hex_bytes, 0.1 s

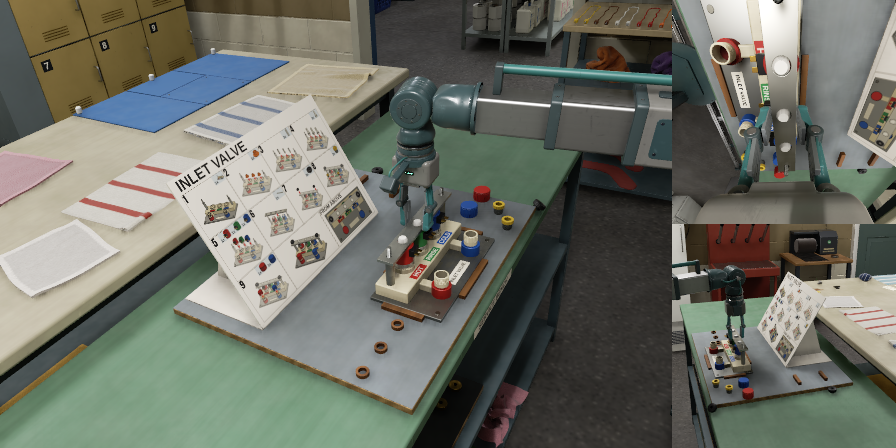R 97 587 906, 0 100 1, -85 0 53, 32. Camera 709, -5 54 84, 100 9 0

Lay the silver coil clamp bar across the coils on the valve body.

8028007F3800800800C54
